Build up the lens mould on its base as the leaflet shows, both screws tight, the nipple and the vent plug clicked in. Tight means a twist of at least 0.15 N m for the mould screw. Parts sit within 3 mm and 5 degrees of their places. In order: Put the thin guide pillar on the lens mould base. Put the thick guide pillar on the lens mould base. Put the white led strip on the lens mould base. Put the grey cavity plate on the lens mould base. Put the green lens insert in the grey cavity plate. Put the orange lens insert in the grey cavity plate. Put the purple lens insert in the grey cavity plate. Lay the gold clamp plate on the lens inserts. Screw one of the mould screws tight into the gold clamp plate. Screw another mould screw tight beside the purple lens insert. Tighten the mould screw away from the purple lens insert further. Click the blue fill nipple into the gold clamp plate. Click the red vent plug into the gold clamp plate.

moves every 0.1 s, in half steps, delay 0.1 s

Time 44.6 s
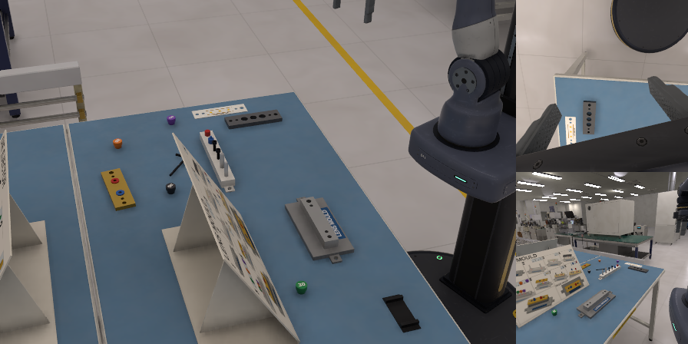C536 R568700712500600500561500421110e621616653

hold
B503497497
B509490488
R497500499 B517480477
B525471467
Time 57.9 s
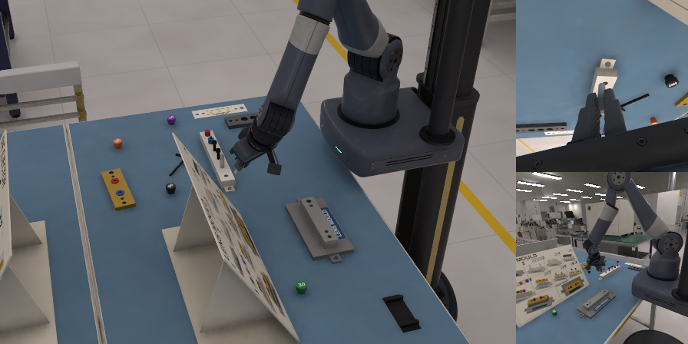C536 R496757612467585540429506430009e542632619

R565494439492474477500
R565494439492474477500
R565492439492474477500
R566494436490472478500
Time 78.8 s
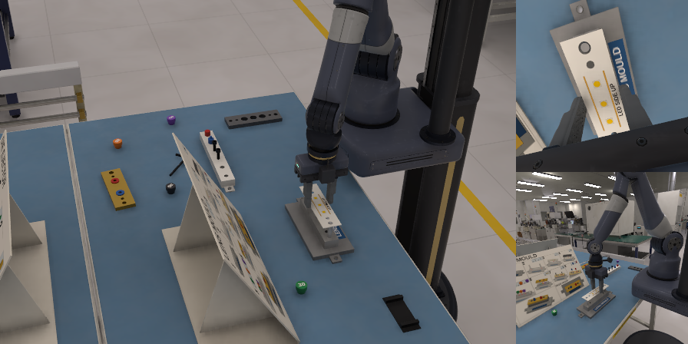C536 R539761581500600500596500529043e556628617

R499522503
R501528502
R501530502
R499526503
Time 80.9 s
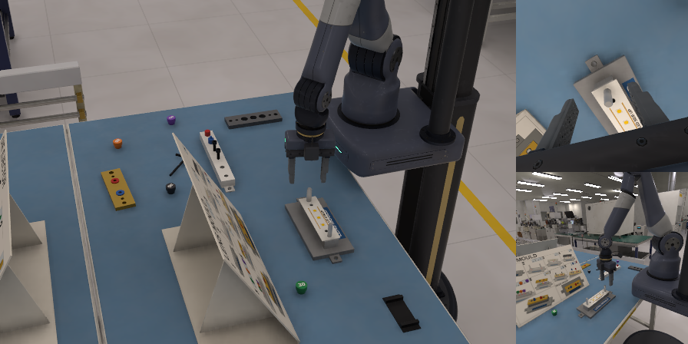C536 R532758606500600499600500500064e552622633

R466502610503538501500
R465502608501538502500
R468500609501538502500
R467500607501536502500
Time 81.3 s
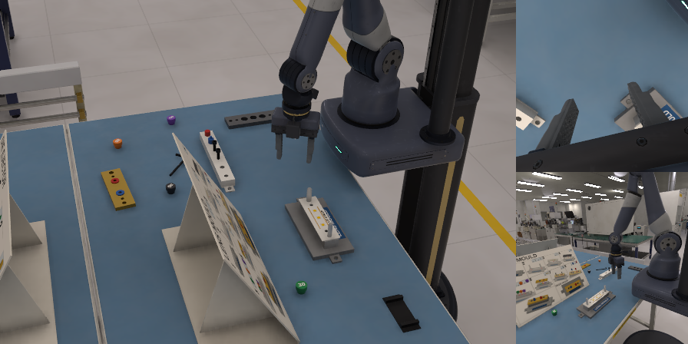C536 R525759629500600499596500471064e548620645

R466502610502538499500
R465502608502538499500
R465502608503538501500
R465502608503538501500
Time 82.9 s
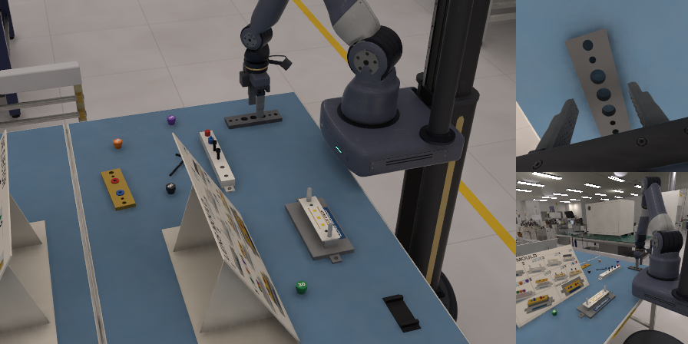C536 R503771703500600500529500404064e528633689

hold
hold
R500516500
R502530499
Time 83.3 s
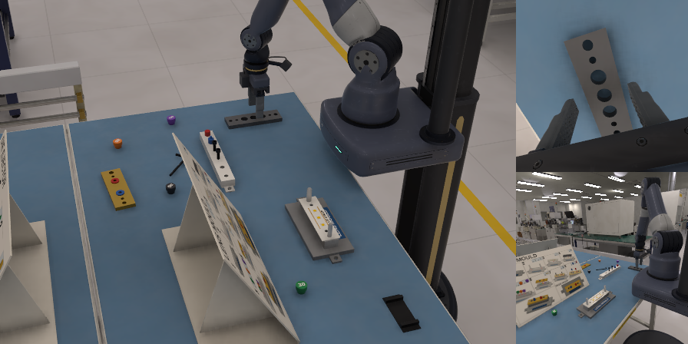C536 R503771703500600500529500404064e527634690

R500536500
R500530500
R502518499
hold
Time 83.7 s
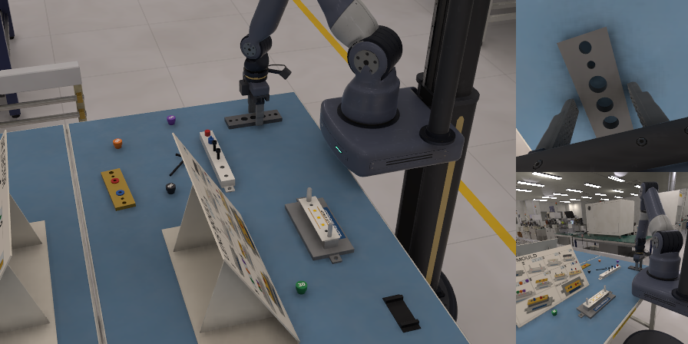C536 R503778703500600500529500404064e522639692

hold
R502500499500500500460
R500500500500500500460
R500498500500500500460
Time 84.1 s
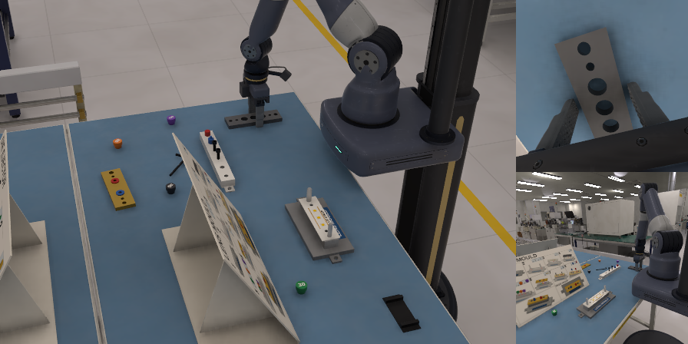C536 R503779703500600500529500404057e522639692

R500498500500500500460
R500498500500500500490
R500498500500500500490
R501496497500500500490
R504486488500496500500
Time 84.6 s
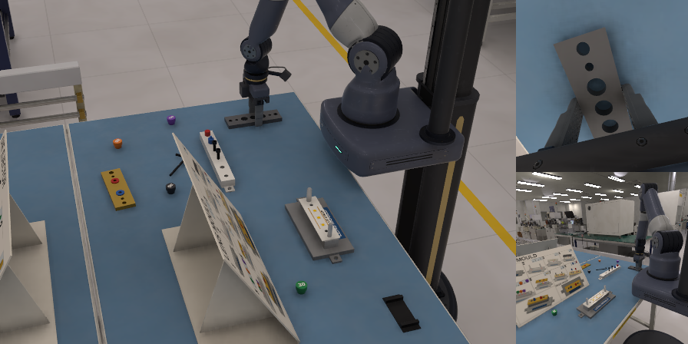C536 R503779702500600500529500404050e522639692

R510474475500490500500
R517468449501482502500
R525464424501474502500
R530466410500466500500
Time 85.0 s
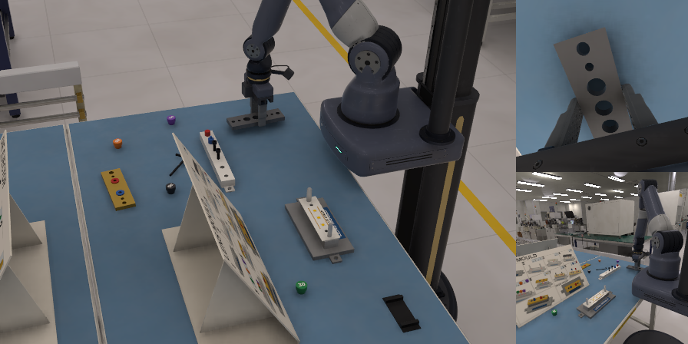C536 R506773692500600501541501409050e525633683

R532472401499464498500
R533476400500464500500
R533476400498464501500
R533476400497464499500
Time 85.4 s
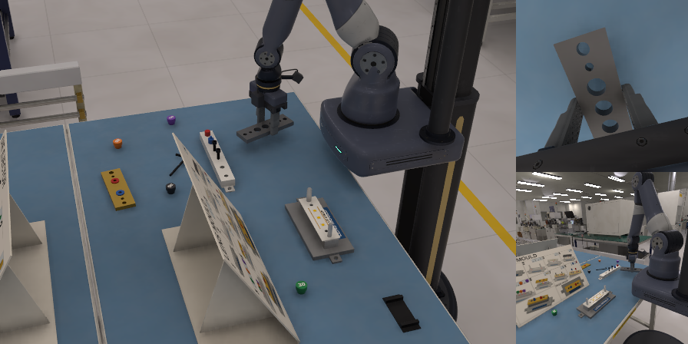C536 R512768670500600501564501423050e529627668

R533478400497462499500
R533478400498462501500
R532476398498464501500
R531476400499464498500
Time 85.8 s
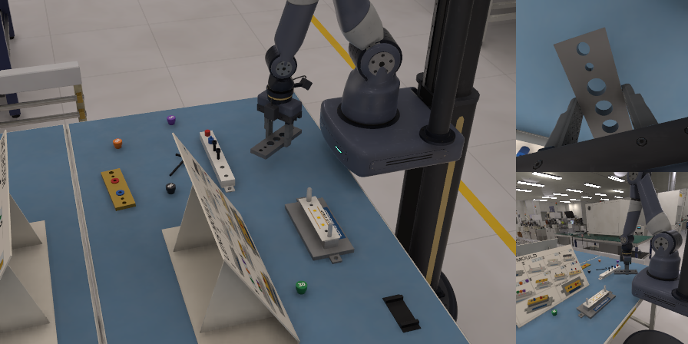C536 R519764648500600501583501444050e537623652

R532478401499464498500
R531478400498464501500
R532478398498462501500
R532476398497462499500
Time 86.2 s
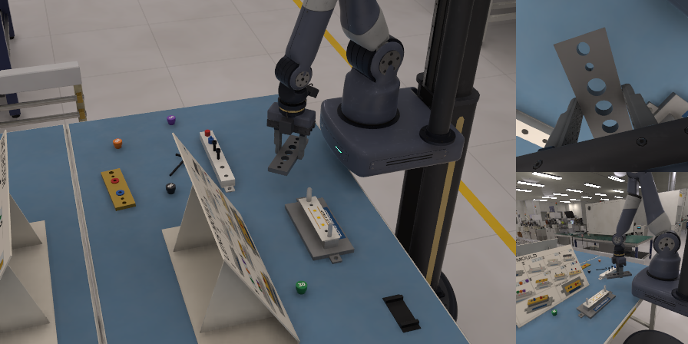C536 R526760626499600501595501469050e547621641

R531476400497464499500
R531478400499464498500
R531478400499464498500
R529480401497464499500
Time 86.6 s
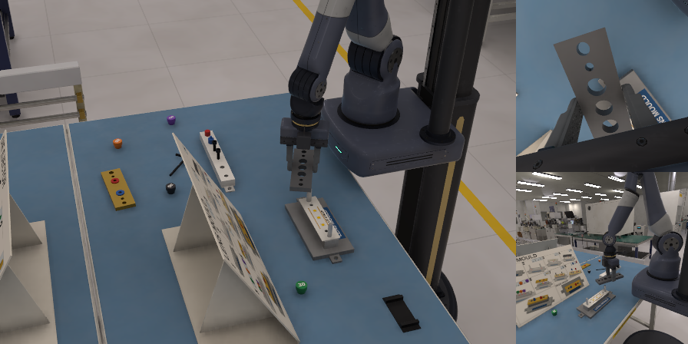C536 R533756604500600501600500496050e555621633

R529482401497462499500
R528494411497464499500
R523506425497468499500
R514514451500476500500
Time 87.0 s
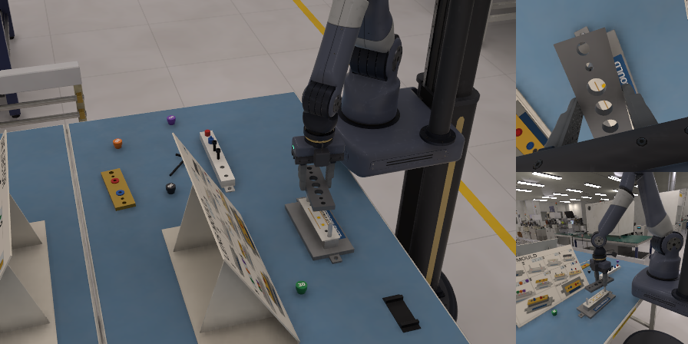C536 R539755585500600500598500522050e558624624

R507518474500486500500
R502512492497494499500
hold
hold
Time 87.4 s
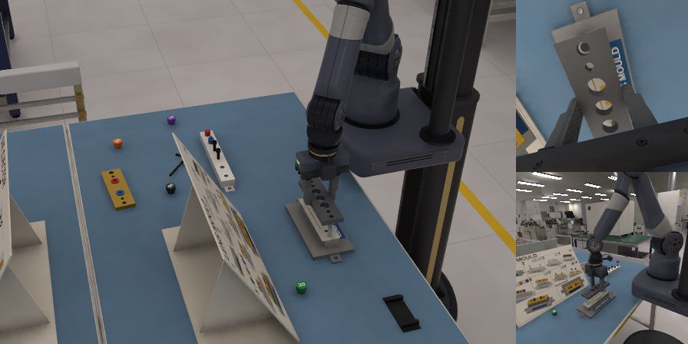C536 R539759582500600500596500529050e557627619

R500494500500500500500
hold
R501498502
R501502502
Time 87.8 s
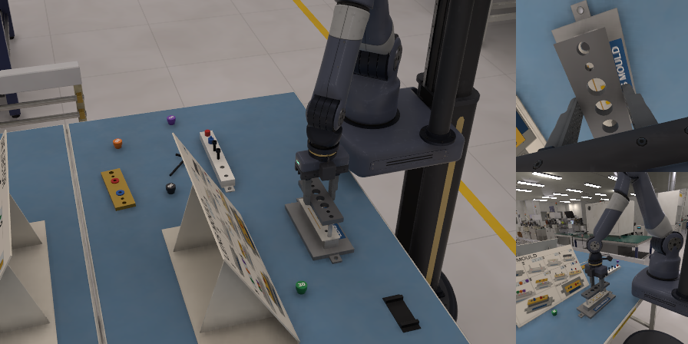C536 R539759581500600500596500529050e557627619

R500508500
R498510501
R499508503
R501510502
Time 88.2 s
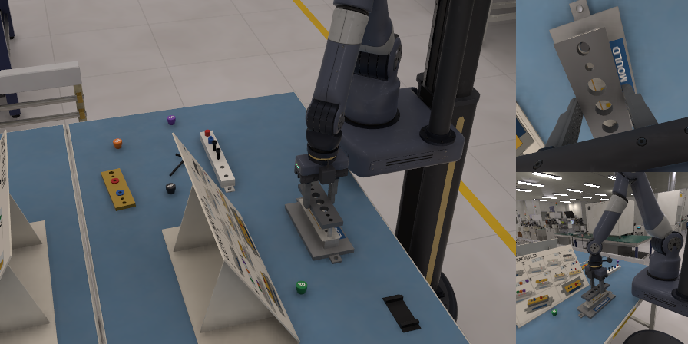C536 R539761581500600500596500529050e556628617

R501516502
R501524502
R499528503
R499522503
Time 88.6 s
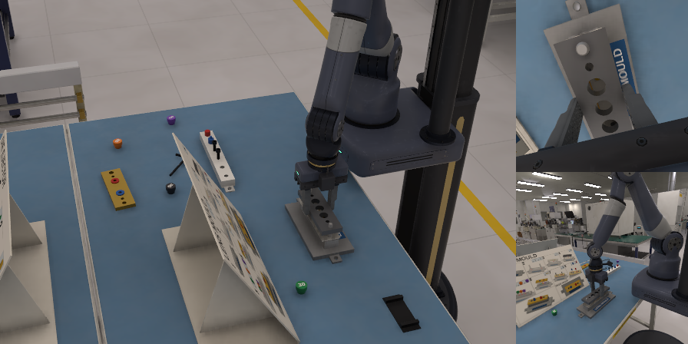C536 R539767581500600500596500529050e554632613

R501514502
R501504502
hold
hold
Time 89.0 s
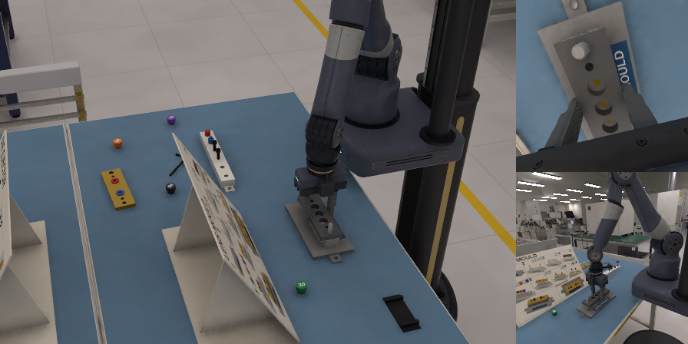C536 R539770581500600500596500529050e553633611

R501500502500500500510
hold
hold
hold
R499490503
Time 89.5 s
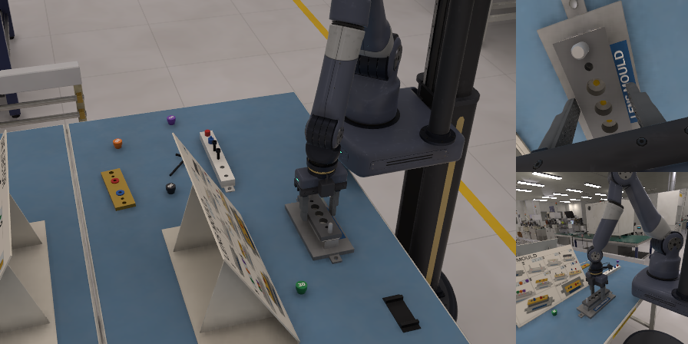C536 R539770581500600500596500529060e553634610

R499476503
R498462489500500500482
R494450468
R487454442500502500500
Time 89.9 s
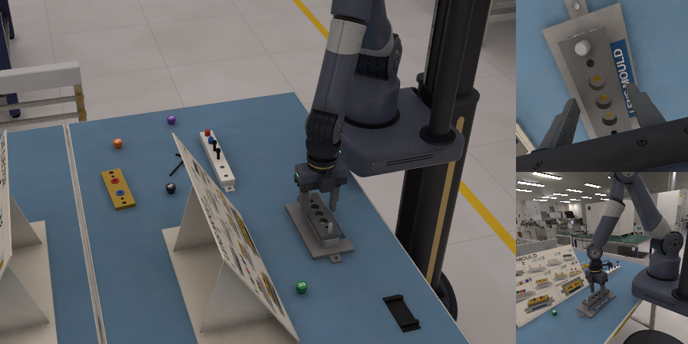C536 R539764579500600500596500528060e556630615

R482474421
R479490409500504500500
R480496406
R480496406498504501500
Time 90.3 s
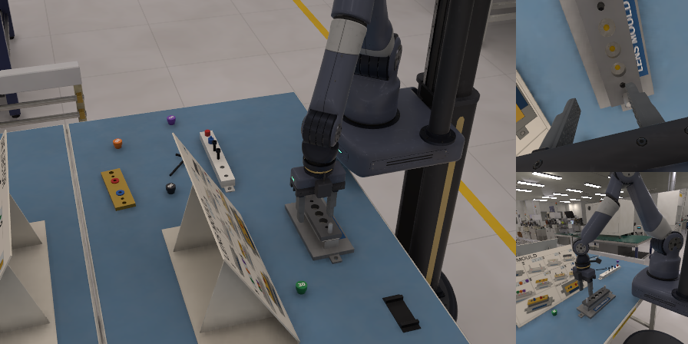C536 R535759562500600501596500526050e555635608

R480498406
R478500407499504498500
R480502406
R483516418498502501500
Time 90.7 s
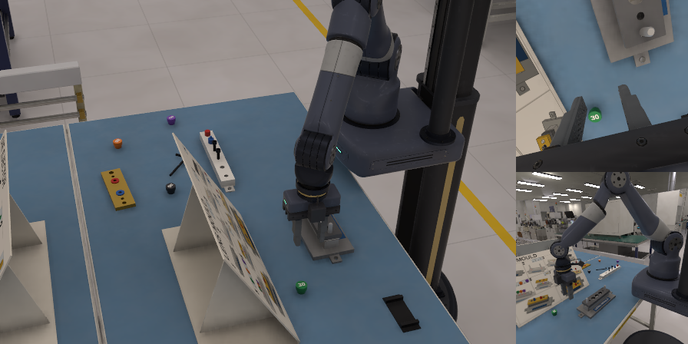C536 R530758541501600501597499524042e552645598

R488540437498504501500
R491550460
R496542483
R499526498
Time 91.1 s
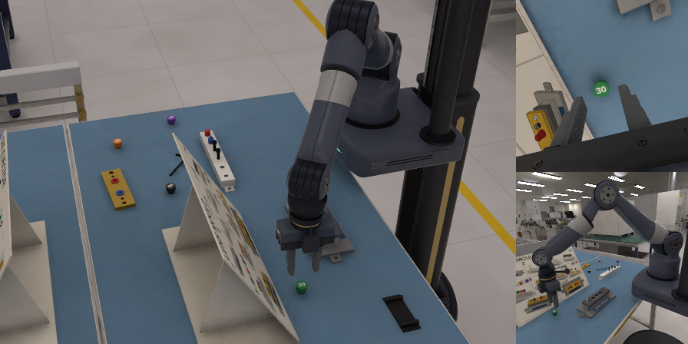C536 R527767528500600501598499522042e550656590

hold
hold
hold
hold
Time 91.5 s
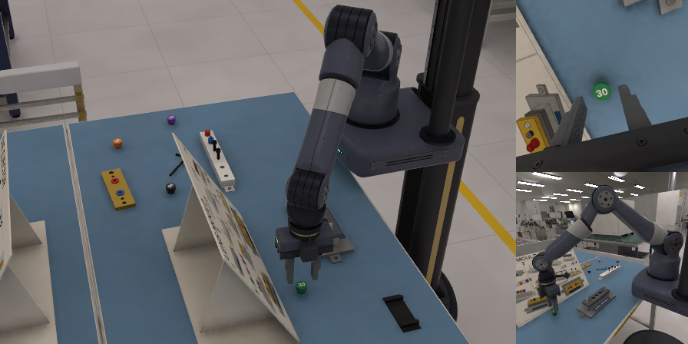C536 R527769528500600500598500522042e550657589

R500512500
R500524500
R501528502
R501524502
R501514502
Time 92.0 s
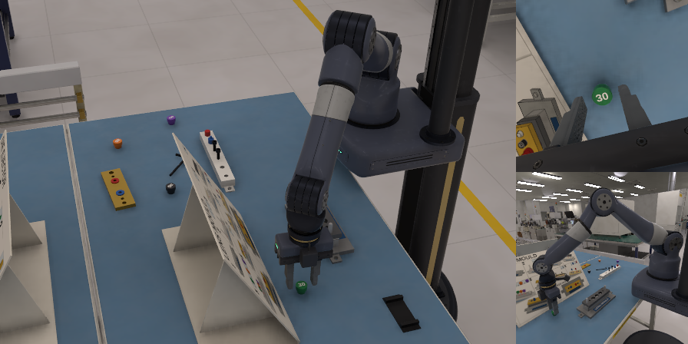C536 R527774528500600500598500522042e549660587

hold
hold
R499498503498502501460
R499498503500502500460
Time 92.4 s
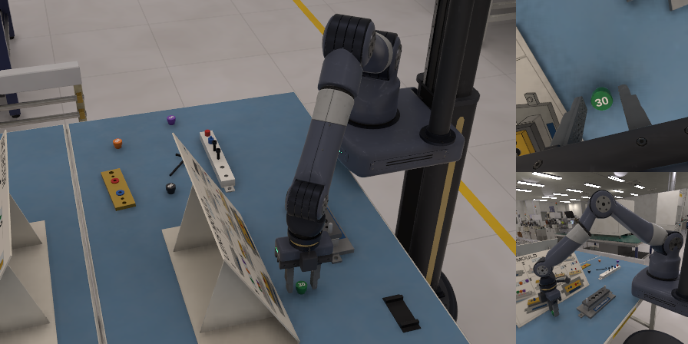C536 R527775528500600500598500522042e549661587

R501498502500500500460
R501500502500500500467
hold
hold
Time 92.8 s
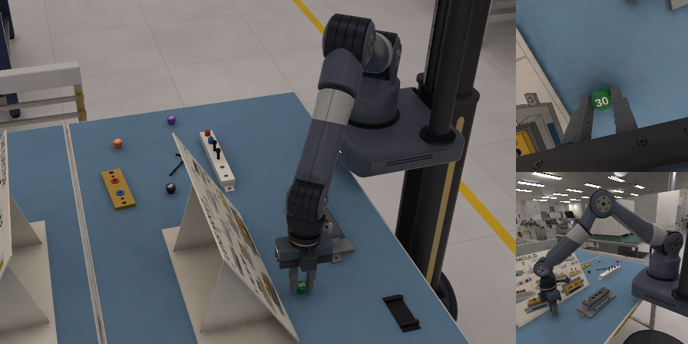C536 R527775528500600500598500521024e549661587

R500496504
R503484512
R508468523500498500500
R515456550
R523452576500496500500
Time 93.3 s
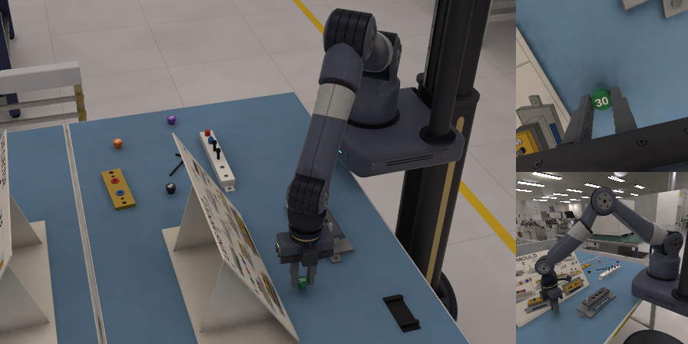C536 R528771532500600500598500522024e551654591

R529452593500496500500
R531456599500496500500
R532458601500496500500
R532458601502496499500
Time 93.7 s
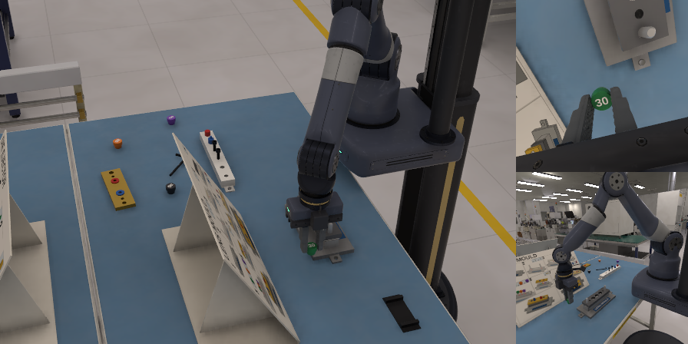C536 R535762551500600499597501525024e555637605

R529468598502496499500
R527480590502496499500
R520504561500496500500
R509522530
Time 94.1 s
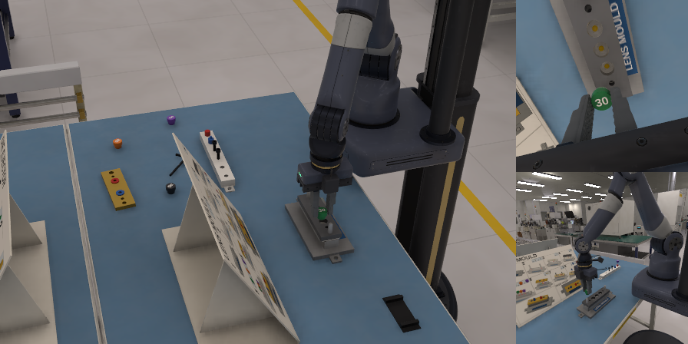C536 R541756571500600499596500528024e559628616

R502518511
R500506504
hold
hold
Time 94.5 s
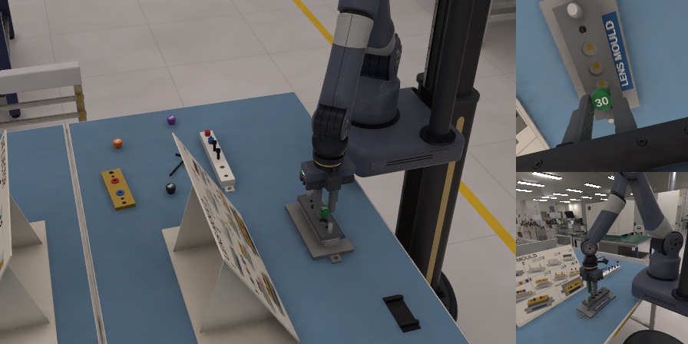C536 R542760573500600499596500528024e558629615

R499508503
R499518503
R499520503503498501500
R499514503
